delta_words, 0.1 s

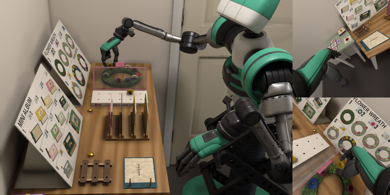R -153 815 1661, 4 99 -10, -92 0 -39, 16, tips 15 25 124, 15 66 125, 6 45 63, -10 43 56, -22 41 51. L 176 718 816, 0 100 0, 99 0 11, 96, tips 15 12 123, 21 -106 124, 4 -106 125, -13 -107 122, -28 -104 102. Base. Camera 924, 2 52 86, 100 -3 0

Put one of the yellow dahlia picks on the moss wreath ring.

R left 4 down 39 near 3 cw 1 close 15t501511497i501489497m500500500r500500500l500500501 L right 0 B500500500
